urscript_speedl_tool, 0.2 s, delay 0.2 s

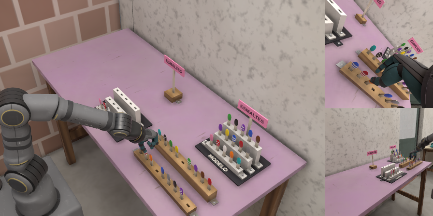R -47 950 871, 0 100 1, 81 0 58, 8, tips 13 25 105, 13 54 106, 5 37 62. Base. Camera 1046, 0 66 75, 100 0 0

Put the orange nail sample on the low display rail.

speedl(in_tool([0.000, 0.000, 0.000, 0.00, 0.00, 0.00]), a=5)
rq_move(229)
set_thumb([0.000, 0.000, 0.000])
set_index([0.000, 0.000, 0.000])
set_middle([0.000, 0.000, 0.000])
set_base([0.000, 0.000, 0.00])
